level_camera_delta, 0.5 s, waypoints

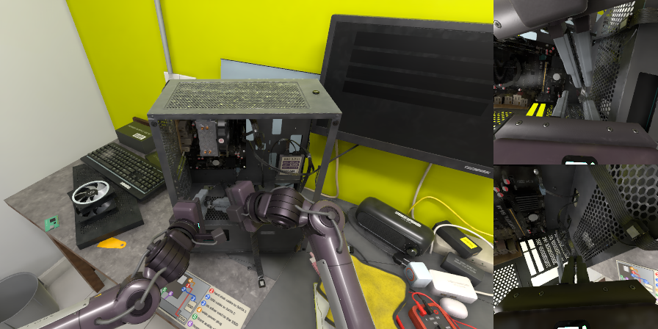R -71 471 434, -72 49 50, 32 87 -38, 4. L -114 474 457, 18 19 96, 8 97 -21, 26. Base. Head 0 38. Camera 680, 0 61 79, 100 0 0

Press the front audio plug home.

R500500500500500500496 L495501488497468508500
